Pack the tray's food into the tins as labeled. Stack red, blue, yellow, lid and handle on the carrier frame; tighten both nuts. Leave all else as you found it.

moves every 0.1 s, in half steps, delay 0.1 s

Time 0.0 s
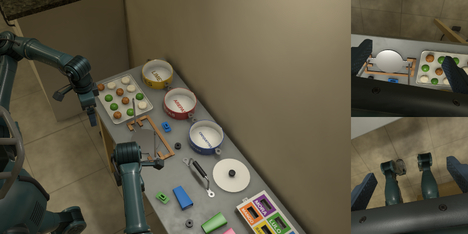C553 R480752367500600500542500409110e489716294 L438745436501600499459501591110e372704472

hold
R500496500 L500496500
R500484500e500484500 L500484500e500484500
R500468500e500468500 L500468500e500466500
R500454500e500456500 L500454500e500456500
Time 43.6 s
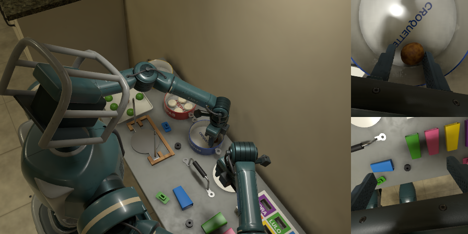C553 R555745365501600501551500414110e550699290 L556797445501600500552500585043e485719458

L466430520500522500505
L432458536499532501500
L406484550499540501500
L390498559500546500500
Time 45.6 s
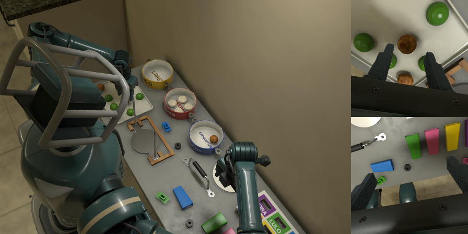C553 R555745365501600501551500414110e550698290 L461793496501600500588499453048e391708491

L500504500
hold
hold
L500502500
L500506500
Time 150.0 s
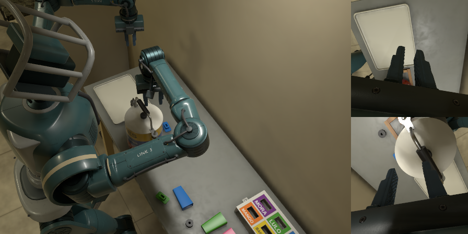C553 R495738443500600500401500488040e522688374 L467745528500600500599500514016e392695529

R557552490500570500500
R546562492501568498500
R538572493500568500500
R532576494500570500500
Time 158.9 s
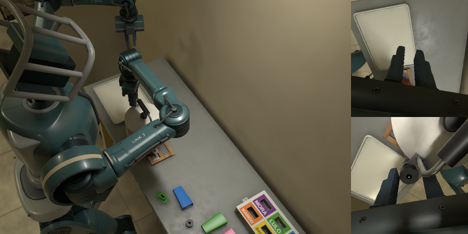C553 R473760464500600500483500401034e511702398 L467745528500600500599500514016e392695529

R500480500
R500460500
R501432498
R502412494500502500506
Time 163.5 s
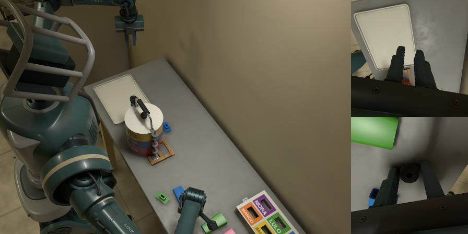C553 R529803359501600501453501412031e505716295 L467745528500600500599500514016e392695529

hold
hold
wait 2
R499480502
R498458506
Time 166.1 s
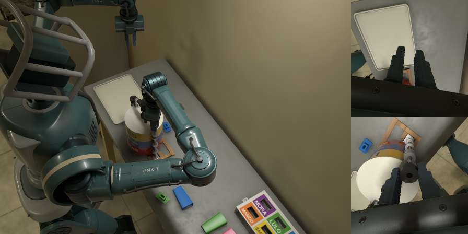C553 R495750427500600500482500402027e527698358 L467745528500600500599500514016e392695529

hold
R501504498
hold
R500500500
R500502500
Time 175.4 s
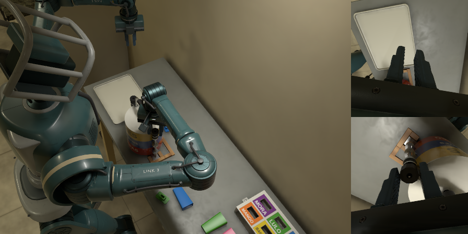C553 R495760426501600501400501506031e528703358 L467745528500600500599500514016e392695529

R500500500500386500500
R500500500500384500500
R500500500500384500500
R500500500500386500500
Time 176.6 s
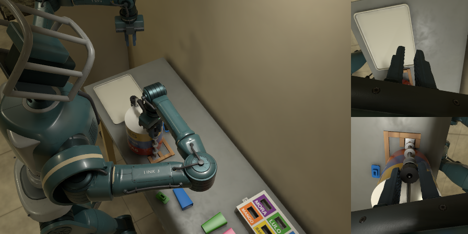C553 R495760426500600501426501433027e528704358 L467745528500600500599500514016e392695529

R500500500500614500490
R500500500500616500500
R500500500500608500500
R500500500500566500500
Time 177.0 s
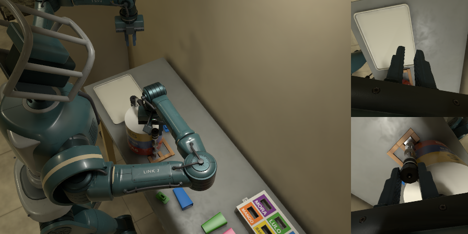C553 R495760426501600501400501509026e528703358 L467745528500600500599500514016e392695529

R500500500500514500510
R500500500500456500505
R500500500500410500500
R500500500500388500500e501496496
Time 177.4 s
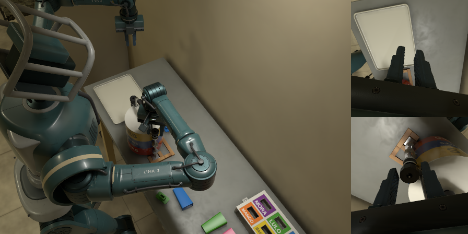C553 R495760426501600501400501506032e528704358 L467745528500600500599500514016e392695529

R500500500500386500500
R500500500500386500500
R500500500500384500500
R500500500500386500500
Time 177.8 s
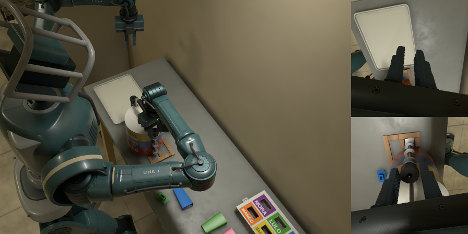C553 R495760426500600501428501430031e528704358 L467745528500600500599500514016e392696529

R500500500500394500500
R500500500500432500500
R500500500500484500488
R500500500500544500500
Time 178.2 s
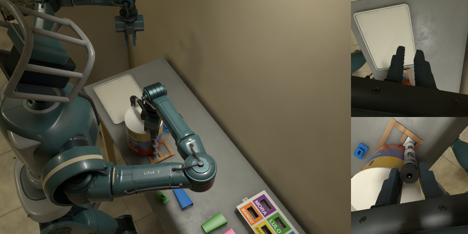C553 R495760426500600501481501402031e528705358 L467745528500600500599500514016e392696529

R500500500500590500500e500490500
R500500500500612500500
R500500500500616500492
R500500500500614500500
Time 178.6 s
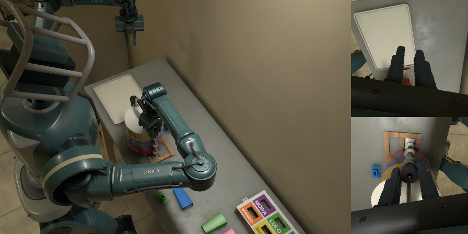C553 R495760426501600501426501433026e528703358 L467745528500600500599500514016e392695529

R500500500500616500500
R500500500500616500500
R500500500500606500500
R500500500502568501500
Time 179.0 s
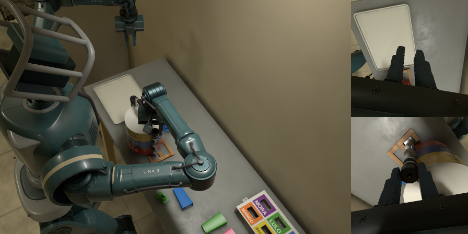C553 R495760426501600501400501509026e528704358 L467745528500600500599500514016e392695529

R500500500502514501510
R500500500500454500506
R500500500500410500500e499494502
R500500500500390500500
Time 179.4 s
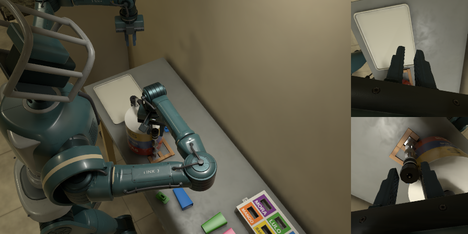C553 R495760426501600501400501506032e528704358 L467745528500600500599500514016e392695529

R500500500500386500500
R500500500500384500500
R500500500500386500500
R500500500500386500500
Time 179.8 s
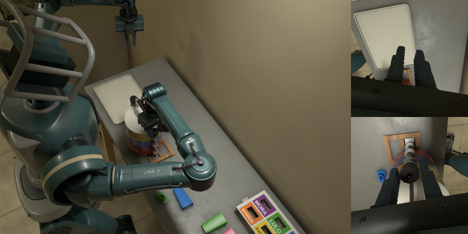C553 R495760426500600501429501430032e528704358 L467745528500600500599500514016e392695529

R500500500500394500500
R500500500500432500500
R500500500500474500500
hold
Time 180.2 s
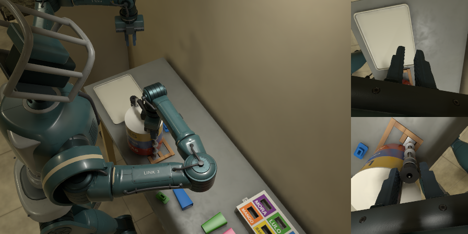C553 R495760426500600501481501402032e528705358 L467745528500600500599500514016e392695529

hold
R500500500500546500487
R500500500500592500500e500492500
R500502500500612500500
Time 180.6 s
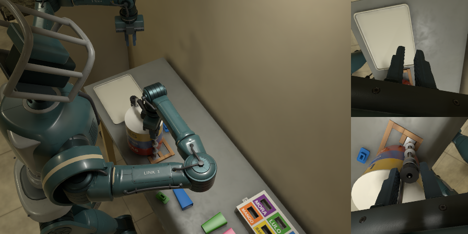C553 R495760426500600501461501408028e528705358 L467745528500600500599500514016e392695529

R500500500500614500500
R500500500500616500500
R500500500500616500500
R500500500500614500490
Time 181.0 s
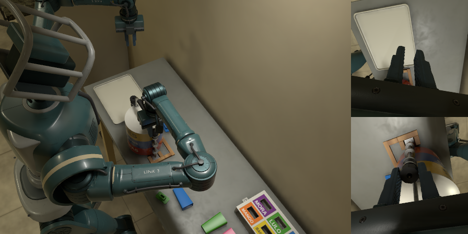C553 R495760426501600501405501467027e528704358 L467745528500600500599500514016e392695529

R500500500500606500500e500492500
R500500500500568500500
R500500500500518500510
R500500500500458500505
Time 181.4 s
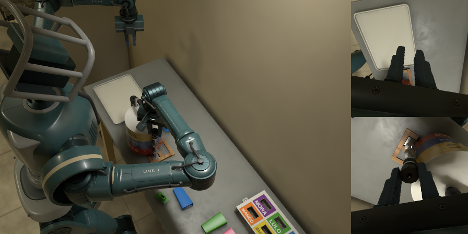C553 R495760426501600501404501527027e528703358 L467745528500600500599500514016e392695529

R500500500500412500500
R500500500500390500500
R500500500500386500500
R500500500500384500500
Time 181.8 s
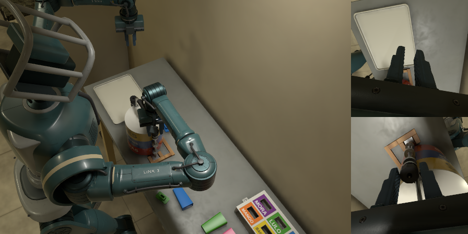C553 R495760426501600501406501466032e528704358 L467745528500600500599500514016e392695529

R500500500500384500500
R500500500500386500500e499496502
R500500500500394500500
R500500500500434500500
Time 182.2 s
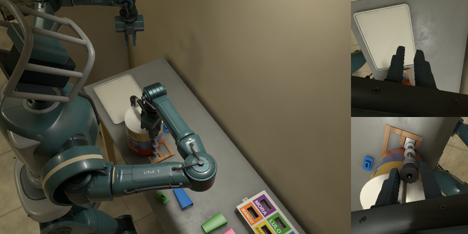C553 R495760426500600501462501408032e528704358 L467745528500600500599500514016e392696529

R500500500500484500488
R500500500500544500500
R500500500500590500500
R500500500500610500500
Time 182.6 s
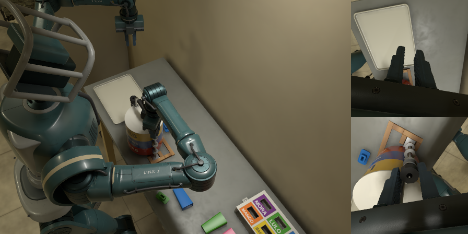C553 R495760426500600501459501409027e528704358 L467745528500600500599500514016e392696529

R500500500500616500500
R500500500500616500500
R500500500500614500490
R500500500502616501500e499494502
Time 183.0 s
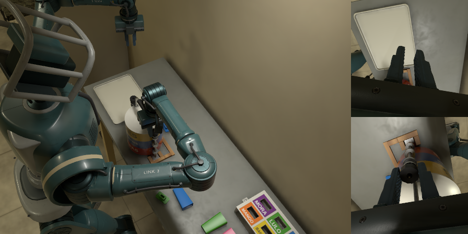C553 R495760426501600501405501468027e528704358 L467745528500600500599500514016e392696529

R500500500502608501500
R500500500502566501500
R500500500500516500510
R500500500500456500505
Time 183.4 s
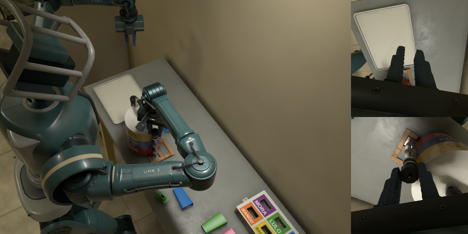C553 R495760426501600501404501528028e528703358 L467745528500600500599500514016e392695529

R500500500500410500500
R500500500500390500500
R500500500500386500500
R500500500499384502500
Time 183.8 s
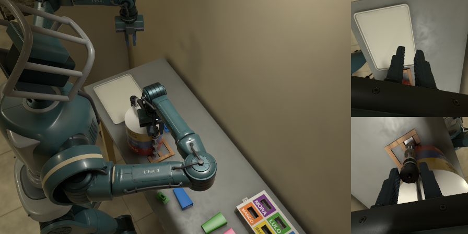C553 R495760426501600501406501466031e528704358 L467745528500600500599500514016e392695529

R500500500499384502500
R500500500500384500500e499494502
R500500500500394500500
R500500500500432500500
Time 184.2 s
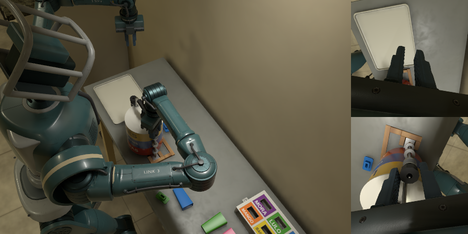C553 R496760426500600501462501407031e528704358 L467745528500600500599500514016e392695529

R500500500500484500488
R500500500500544500500
R500500500500590500500
R500500500500612500500
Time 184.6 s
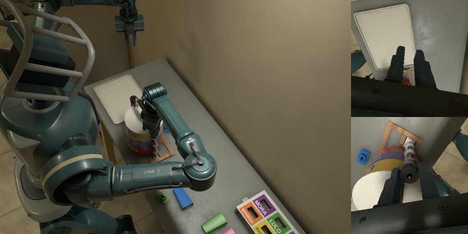C553 R496760426500600501460501409027e528704358 L467745528500600500599500514016e392695529

R500500500500616500500
R500500500500616500491
R500500500500616500500
R500500500500616500500e500494500
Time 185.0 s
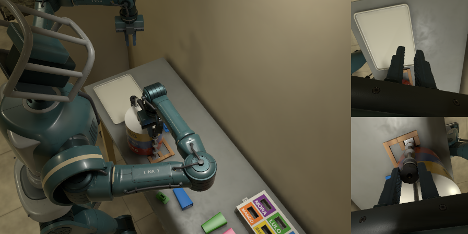C553 R495760426500600500405501469026e528704358 L467745528500600500599500514016e392695529

R500500500500606500500
R500500500500566500500
R500500500500514500510
R500500500500456500506
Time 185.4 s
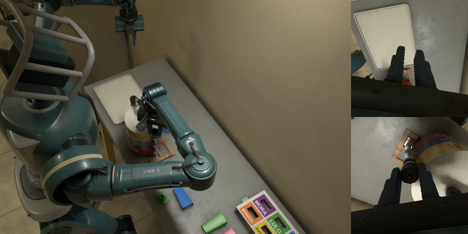C553 R495760426500600500404500527028e528703358 L467745528500600500599500514016e392695529

R500500500500410500500
R500500500500390500500
R500500500500386500500
R500500500500384500500
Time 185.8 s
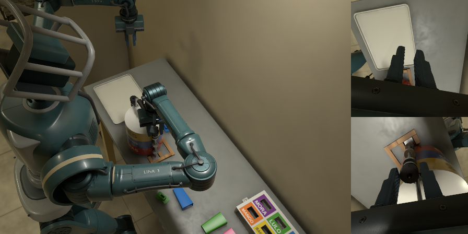C553 R495760426501600500406501466032e528704358 L467745528500600500599500514016e392695529

R500500500500386500500e500496500
R500500500500386500500
R500500500500394500500
R500502500500430500500
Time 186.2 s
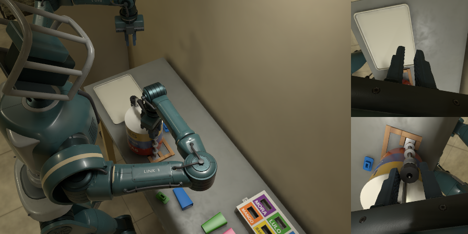C553 R495760426500600501462501407032e528704358 L467745528500600500599500514016e392694529

R502500501500474500500
hold
hold
R500500500500546500487
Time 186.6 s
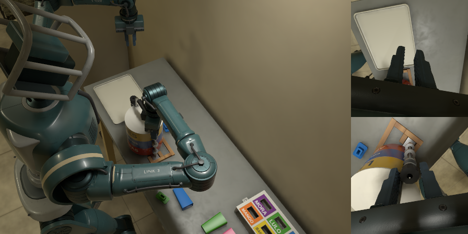C553 R496760426500600501482501402032e528704358 L467745528500600500599500514016e392694529

R500500500500592500500
R500500500502614501500
R500500500502614501500
R500500500500614500491
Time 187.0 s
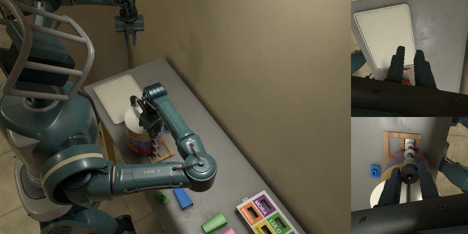C553 R496760426500600501427501431026e528705358 L467745528500600500599500514016e392694529

R500500500500616500500
R500500500500616500500e500494500
R500500500500608500500
R502500501500570500500
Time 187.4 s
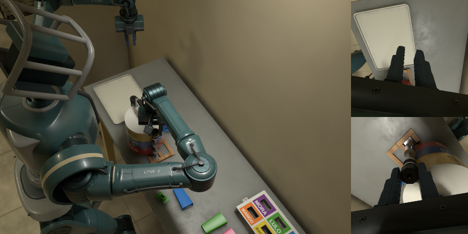C553 R495760426500600501400500507026e528705358 L467745528500600500599500514016e392694529

R502500501500520500510
R502500501500458500506
R500500500500410500500
R498500499500388500500
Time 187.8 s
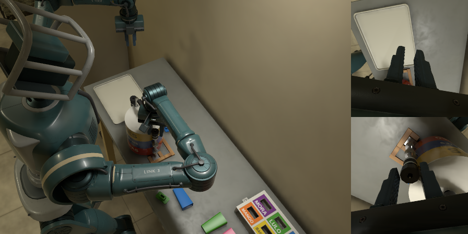C553 R496761426500600501400500506032e528704358 L467745528500600500599500514016e392694529

R498500499500386500500
R500500500500386500500
R500500500500384500500
R500500500500384500500
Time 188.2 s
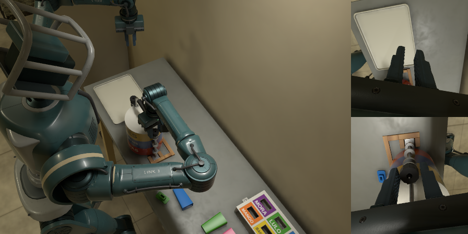C553 R496760426500600501428501430032e528705358 L467745528500600500599500514016e392694529

R500500500500394500500e499496502
R500500500500434500500
R500500500500484500487
R500500500500544500500
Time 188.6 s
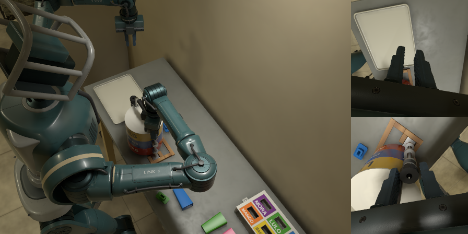C553 R495761426500600501481501402031e528705358 L467745528500600500599500514016e392695529

R500500500500590500500
R500500500500612500500
R500500500500616500492
R500500500500616500500e500492500
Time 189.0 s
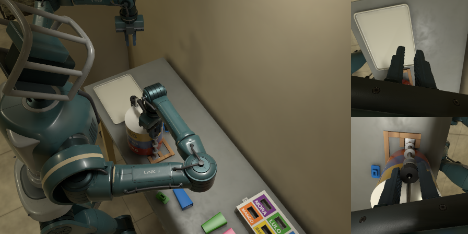C553 R496761426500600501426501433026e528705358 L467745528500600500599500514016e392695529

R500500500500616500500
R500500500500614500500
R500500500500606500500
R500500500500568500500
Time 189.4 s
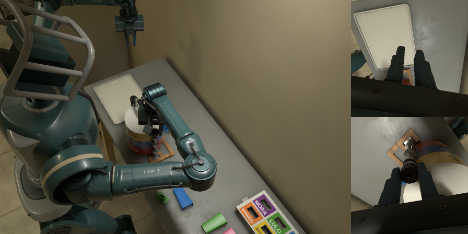C553 R496761426501600501400501509026e528704358 L467745528500600500599500514016e392695529

R500500500500514500510
R500500500500454500506
R500500500500410500500
R500500500500390500500
